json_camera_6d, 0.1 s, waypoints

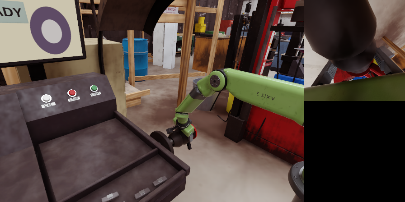R 185 191 953, 21 58 79, -60 -56 57, 83. Camera 1243, 2 -91 -42
{"arm": {"position": [0.185, 0.191, 0.953], "rotation": [-0.773, 0.591, -0.231, -0.601, -0.563, 0.568], "gripper": 0.083}}

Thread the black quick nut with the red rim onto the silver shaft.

{"arm": {"position": [0.178, 0.195, 0.948], "rotation": [-0.774, 0.589, -0.234, -0.600, -0.564, 0.567], "gripper": 0.104}}
